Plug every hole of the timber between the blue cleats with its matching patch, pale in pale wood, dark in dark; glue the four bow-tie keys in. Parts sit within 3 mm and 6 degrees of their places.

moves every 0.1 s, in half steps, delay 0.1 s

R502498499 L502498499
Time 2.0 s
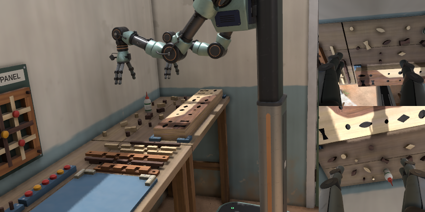C514 R515581771500600500452500412126t500425646i512574647m488574647e582545734 L452568680500600500548500588126t500575645i512426647m488426647e517535642

R502504499 L501504498
R501516498e496516501 L501516498e498516501
R501534498e498534501 L503534497e498534501
R501548498e498546501 L504548499e498544501
R502550499e498544501 L502550499e498544501
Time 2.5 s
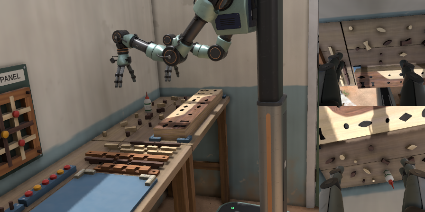C514 R515586771500600500452500412126t500425646i512574647m488574647e583549734 L452573680500600500548500588126t500575645i512426647m488426647e517538642

R502546499e498544501 L502546499e498542501
R502532499e497540503 L502532499e496538501
R502516499e495528504 L502518499e495526504
hold
L501496498
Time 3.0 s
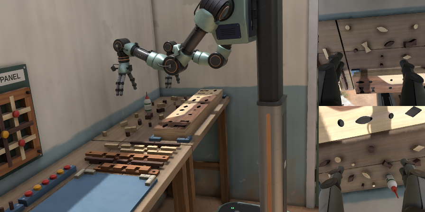C514 R515595771500600500452500412126t500425646i512574647m488574647e583559734 L452582681500600500548500588126t500575645i512426647m488426647e517549642

hold
R503500497
Rt500502500i500498500m500498500 Lt500497500i500503500m500503500
R508500506500508500500t500511500i500489500m500489500 L504508499500506500500t500489500i500511500m500511500
R515498519500520500500t500512500i500488500m500488500 L506520498500516500500t500488500i500512500m500512500
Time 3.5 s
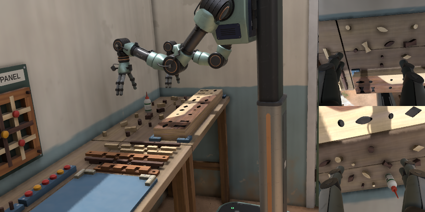C514 R515595771500600500452500412126t500426646i512572647m488572647e582560734 L452582680500600500548500588126t500573646i512428647m488428647e517549642

R530498540500540500500t500511499i500489499m500489499 L509540495500532500500t500489500i500511500m500511500
R543498557500558500500t500508499i500490499m500490499 L511560495500546500500t500492500i500511500m500511500
R553502571500570500500t500506500i500489500m500489500 L514576492500558500500t500494500i500511500m500511500
R556510574500574500500t500506500i500488500m500488500 L518584491501566502500t500495500i500511500m500511500
R555534572500574500500t500506500i500487500m500487500 L522586488501568502500t500494500i500511500m500511500
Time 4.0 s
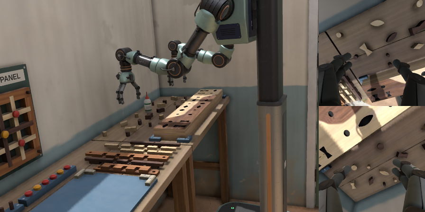C514 R524596784500600500419500442095t500442646i512554647m488554647e590559744 L454596679501600500577500564095t500558646i512446647m488446647e520553640

R552558567500572500500t500507500i500488500m500488500 L523588487500568500500t500493500i500511500m500511500
R546578560502564499500t500508500i500488500m500488500 L523580485500564500500t500492500i500511500m500511500
R542588555502558499500t500508500i500488500m500488500 L523574485502558499500t500492500i500511500m500511500
R532572541501544502500t500509500i500488500m500488500 L518552489502542501500t500491500i500512500m500512500
R521546525501530502500t500509500i500488500m500488500 L512532492501526502500t500491500i500512500m500512500
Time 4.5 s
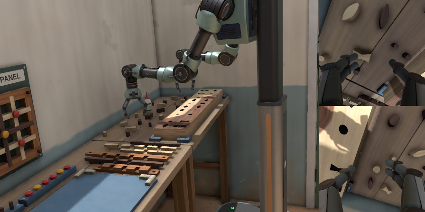C514 R536613801501600500400501496066t500453646i512536647m488536647e601558754 L459618676501600500599499514069t500548646i512462647m488462647e527558636

R510520512502514501500t500509500i500490500m500490500 L507514494500514500500t500491500i500512500m500512500
Rt500511500i500495500m500495500 Lt500490500i500506500m500506500
R501498498t500512500i500496500m500496500 Lt500489500i500505500m500505500
Rt500512500 Lt500488500
R501498498t500501500i500497500m500497500 Lt500498499i500503499m500503499
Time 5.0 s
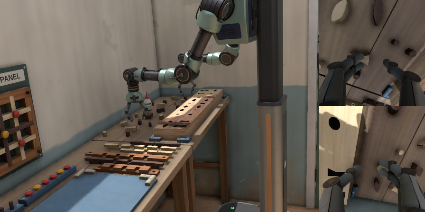C514 R538618803500600500400500506038t500470646i512525647m488525647e603557755 L460621676500600500600500505040t500531646i512475647m488475647e529559635

Rt500502500i500499500m500499500 Lt500496499i500506499m500506499
Rt500502500i500499500m500499500 Li500501500m500501500
Rt500507498i500497499m500497499 L503496497t500494499i500502499m500502499
Rt500504500i500501500m500501500 Lt500493499i500502499m500502499
Rt500503499i500498499m500498499 Lt500500501i500499500m500499500
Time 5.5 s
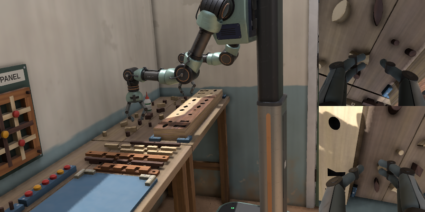C514 R538618803500600500400500506031t500474645i512522646m488522646e603557755 L460620676500600500600500505031t500526645i512478646m488478646e529560635

Rt500500501i500502501m500502501 Lt500500501i500498501m500498501
Li500497501m500497501
R501500498 Lt500499500
R501504498
R501510498
R501512498500498500500 L499498498501500502500
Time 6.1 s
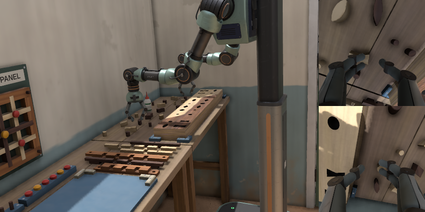C514 R538619803500600500400500506032t500475646i512524647m488524647e602558755 L461620676500600500600500505032t500525646i512476647m488476647e529560635

R502508499
R502502499
hold
R501498498
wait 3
R501496498
hold
R503496495
hold
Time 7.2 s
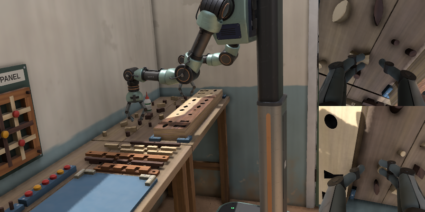C514 R538620803500600500400500505032t500475646i512524647m488524647e602558755 L460620676500600500600500505032t500525646i512476647m488476647e529560635

hold
hold
B503494500
B510481501
B517467502
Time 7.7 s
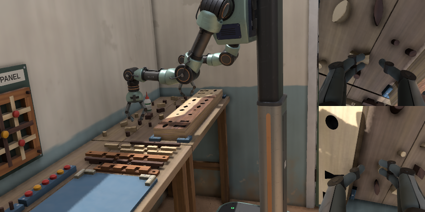C514 R538620803500600500400500505032t500475646i512524647m488524647e602558755 L460620676500600500600500505032t500525646i512476647m488476647e529560635

R501504510 B523456503
B525451503
B523455503
R503496495500500500500 B519464502
B511479501
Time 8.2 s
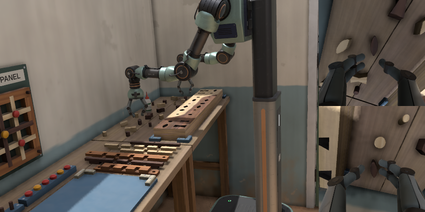C514 R537621828500600500400500504032t500475646i512524647m488524647e602558779 L460621700500600500600500506032t500525646i512476647m488476647e530560658

hold
R500490485
hold
hold
hold
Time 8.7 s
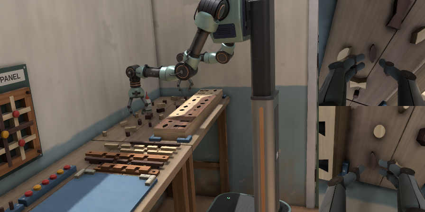C514 R537620831500600500400500504032t500475646i512524647m488524647e602558785 L461620703500600501600500506032t500525646i512476647m488476647e530560663

hold
hold
hold
hold
hold
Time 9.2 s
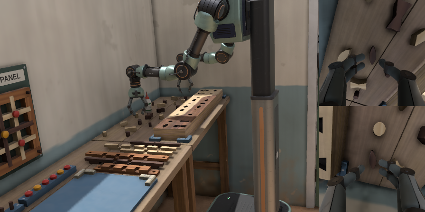C514 R537621833500600500400500504032t500475646i512524647m488524647e602558785 L461620705500600500600500506032t500525646i512476647m488476647e530560664

R499516498 L503518497
R499534496500502500500 L503536497500502500500
R499542496 L503546497
R498538494500502500500t500505500i500495500m500495500 L503542495500502500500t500496500i500504500m500504500
R501528496t500506500i500494500m500494500 L503530495t500495500i500505500m500505500
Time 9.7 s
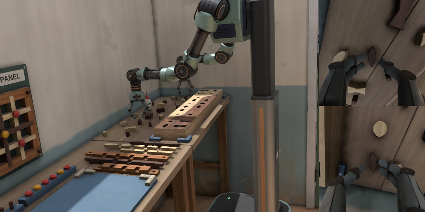C514 R537627832500600500400500505032t500475646i512524647m488524647e599558784 L461628704500600500600500505031t500525646i512476647m488476647e530560664

R501516498i500494500m500494500 L501518498t500495500
Rt500506500i500494500m500494500 Lt500495500i500505500m500505500
Rt500506500i500494500m500494500 Lt500495500i500505500m500505500
Rt500506500i500494500m500494500 Lt500495500i500505500m500505500
R501496498501502502500t500502499i500497499m500497499 L501496498t500499500i500501500m500505500
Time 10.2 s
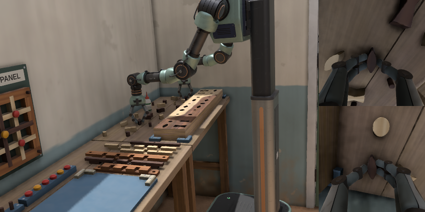C514 R537631832500600500400500505018t500482646i512517647m488517647e599558783 L461631704500600500600500505019t500518646i512482647m488483647e529559664

R502484491501504502500t500506497i500495497m500495497 L500484500500504500500t500496498i500502499m500502499
R503466481498508501500 L497466505502510499500t500493497i500504498m500503498
R503436458497520503500t500509497i500495498m500494498 L490436517503524497500
R506416432495532504500t500508498 L485414527505538496500i500506498m500505498
R508414409493544504500 L476410540509552495500
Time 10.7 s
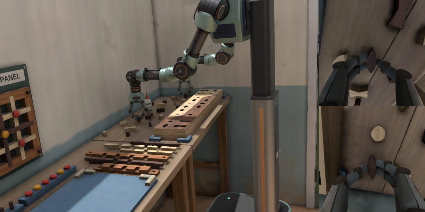C514 R537624828499600499401499512016t500482646i512516647m488516647e603560782 L460625705501600501600499496017t500517645i512483647m488483646e528559664

R509428390489552505500 L473428547511564495500
R507456376487558504500 L471456552513568494500
R507480376487560504500 L472482549512564497500
R505494399488548503500 L477494537510550497500
R504496432492532502500 L486498525508534498500
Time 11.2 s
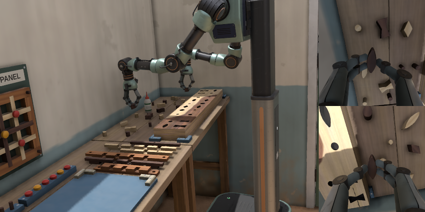C514 R538609800493599492417498555016t500483646i512516647m488517647e613566769 L453610718507599508584498446017t500517645i512483647m488484646e517549671

R504498468494516502500 L494496510504518501500
R503498489
hold
hold
hold
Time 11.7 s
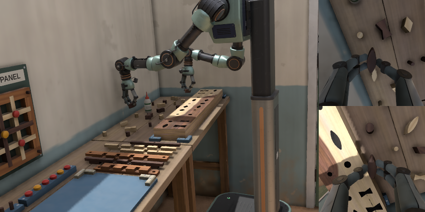C514 R539609791490599490426500567016t500483646i512516647m488517647e615568763 L451610721509599510574500433017t500517645i512483647m488484646e514545673

hold
B497501503
B489504511
L503498497 B476509522
L506496492502500499500 B462514534
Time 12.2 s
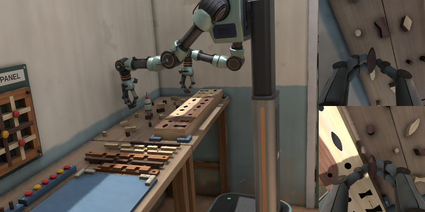C514 R538610789491599489424500565016t500483646i512516647m488517647e615568762 L452610717509599510576500435017t500517645i512483647m488484646e515545671

R509492487502500499500 B452517543
B443519552
B439520555
L501498502 B436521558
B440520555
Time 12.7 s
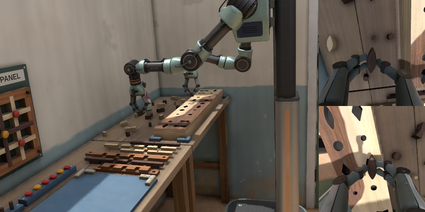C514 R544609751493599488413500550016t500483646i512516647m488517647e623568739 L472610664507599513587500450017t500517645i512483647m488484646e543545630

B445518552
B452516545
B462513536
B475509524
B489504511
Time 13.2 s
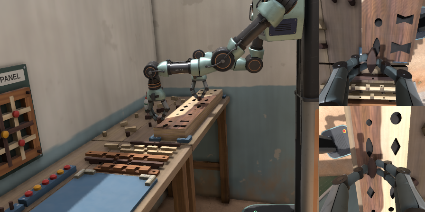C514 R551609725495599487407500537016t500483646i512516647m488517647e631568726 L493610629505599514593501463017t500517645i512483647m488484646e566545607

hold
hold
hold
hold
hold
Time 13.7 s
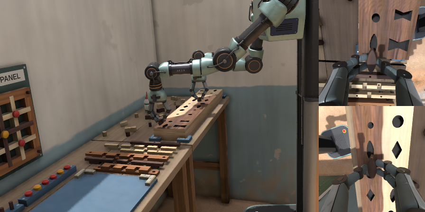C514 R550610724495599487407500536016t500483646i512516647m488517647e631568724 L493610628506599513593500464017t500517645i512483647m488484646e569544604

hold
hold
R498500501
hold
hold
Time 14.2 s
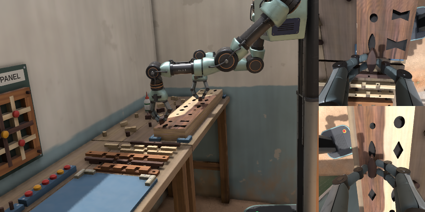C514 R551609724495599487407500536016t500483646i512516647m488517647e632568724 L494610627505599513593500464017t500517645i512483647m488484646e569545604

hold
hold
hold
hold
hold
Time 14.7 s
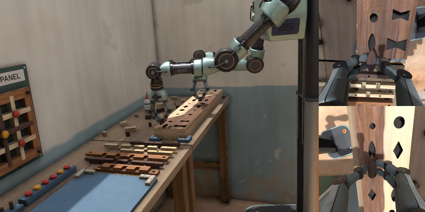C514 R551609724495599487407500536016t500483646i512516647m488517647e632568724 L494610627505599513593500464017t500517645i512483647m488484646e569545604

R494506479 L510504520501500502500
R486512458500498500500 L519510540
R485516454 L523516546501500502500
R488518464500498500500 L518516535501500502500
R494518479 L512514522
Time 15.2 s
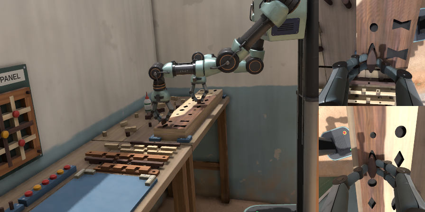C514 R548612717495599487406500535016t500483646i512516647m488517647e629569716 L497613634504599513593501464017t500517645i512483647m488484646e572546608

R498514492 L504510507
R502510499 L502510499
R502508499 L501508498
R505506503 L501506496
R506502507502500499500 L500502492
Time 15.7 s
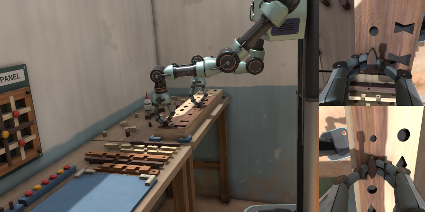C514 R548616715495599487406500535016t500483646i512516647m488517647e629569713 L497616636504599514593502464017t500517645i512483647m488484646e572546609

R505502505506500498500 L500500494495500504500
R502504501513500496500 L501502498487500506500
R501508498523500492500 L505506503477500508500
R500510494528500488500 L506506507472500512500
R500510494517500493500 L505510505485500506500
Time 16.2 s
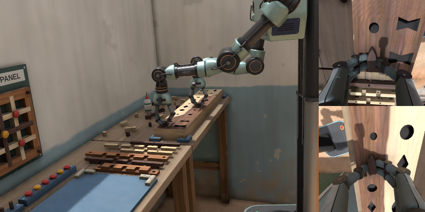C514 R548617715499600497406500535016t500483646i512516647m488517647e627569708 L497617636499600503593502463017t500517645i512483646m488484646e573546612

R501510498502500499500 L505510503500500500500
hold
hold
R502504499 L502502501502500499500
hold
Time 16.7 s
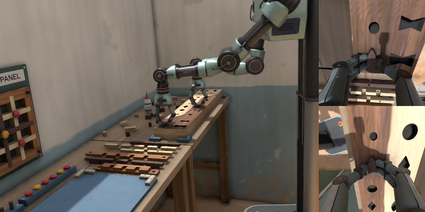C514 R547618715500600501406500535016t500483646i512516647m488517647e626569704 L497619636498600500593502463016t500517645i512483647m488484646e574546614

hold
Rt500506498i500496500m500495499 Lt500496499i500504499m500503499
R502506499t500502500i500499500m500498500 L502504501t500499500i500502500m500501500
R504504499t500499500i500501500m500501500 L504502501t500501500i500499500m500499500
R504498499t500498500i500503500m500502500 L502496501t500502500i500498500m500498500
R506480498t500496500i500504500m500504500 L501480502t500504500i500497500m500497500
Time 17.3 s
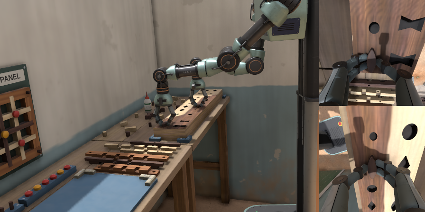C514 R547618715500600501406500535017t500483646i512517647m488517647e626569705 L497619636498600501593502463018t500517645i512482647m488483647e574546614

R510462497t500495500i500504500m500504500 L495462504
R523462492m500504500 L484464509
R534482489m500502499 L473482514t500502500m500499500
R525512493t500500499m500500499 L480510510m500499500
R510530497i500500499 L492528502
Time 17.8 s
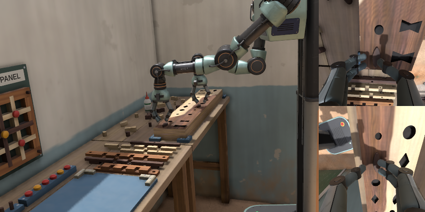C514 R552613714500600501406500535027t500477646i512521647m488522647e629569702 L494614638498600501593502463024t500521645i512479647m488480647e570542615

R502526499m500499500 L502524499
hold
hold
Ri500501501 Lt500500501
R502506499498498499500 Lt500501501i500499499m500498500
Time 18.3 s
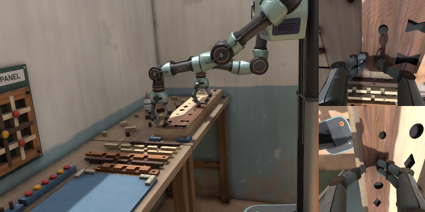C514 R552616714499600501406499535026t500478645i512520646m488521646e631569702 L493616639498600501593502463026t500522645i512479647m488479647e567538614

R502502499 L502504493
R499496502499494498500 L506496484500498500500t500501501
R488488510499484498500i500501501 L513490455500494500500t500502501i500499500
R476484517499470498500t500502500i500499501m500498501 L521484426500492500500t500502501
R464484527500456500500t500503499i500498499m500498499 L530486396500488500500t500501500
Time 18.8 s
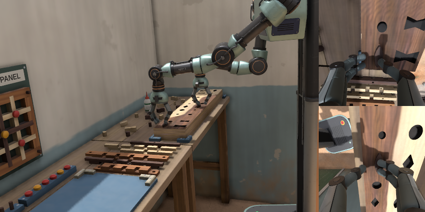C514 R550615715500600500404500527026t500478645i512521647m488521647e628569705 L494615633499600501594501466028t500523646i512478646m488478647e572546611

R455490533500444500500t500506499i500495499m500496499 L535492380500486500500
R450496539500440500500t500501500i500498499m500498499 L536498374500486500500
R447500540500436500500t500503499i500497499m500497499 L535500372499486498500t500499500
R447504540500436500500t500498501i500501501m500501501 L532500375499486498500
R447508542501436502500i500501501 L535500372499484498500
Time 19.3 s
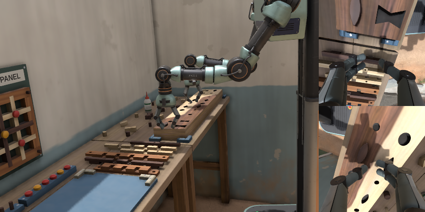C514 R540614723501600500402501483019t500482645i512518646m488517646e618567713 L501614606499600501597501476029t500524646i512478646m488478647e581556595

R452512536501442502500 L534500381499486498500
R461512532500450500500 L531500394500488500500
R471508523500464500500 L523498419500490500500
R483504515501478502500 L515498450
R494502508501490502500 L507498479
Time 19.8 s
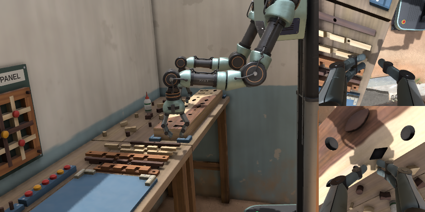C514 R528617732501600500420501440021t500480646i512519647m488519647e606561720 L509614577500600501599500488028t500523646i512478646m488478647e589559574

hold
L502498501
L502498501500498500500
L502498499
hold
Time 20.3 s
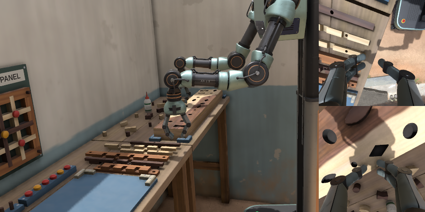C514 R527617733500600500423500436021t500480646i512519647m488519647e606561720 L509614575500600500599500489028t500523646i512478646m488478647e589559572

hold
B504496499
R502498499 B512490496
B522482494
B531475491
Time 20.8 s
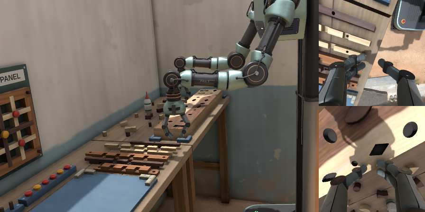C514 R526617734500600501423500437021t500480646i512519647m488519647e604561722 L508614576500600501599500489028t500523646i512478646m488478647e587559574

B539468489
B545462487
B548459486
B552456485
B553456485
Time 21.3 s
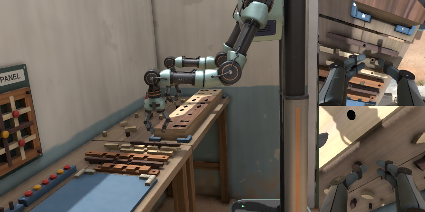C514 R511617759500600501420500440021t500480646i512519647m488519647e589561743 L487615602500600501599500485028t500523646i512478646m488478647e566559596

B553456485
B550458485
B546461486
B542465488
B536470490
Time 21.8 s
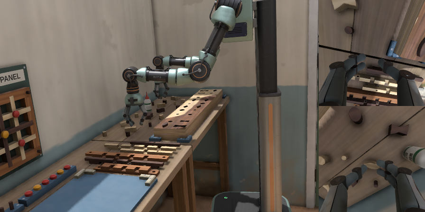C514 R494618793500600500417500444021t500480646i512519647m488519647e572561772 L461615637500600500598500479028t500523646i512478646m488478647e541559626

B527478492
B519484494
B510492497
hold
hold
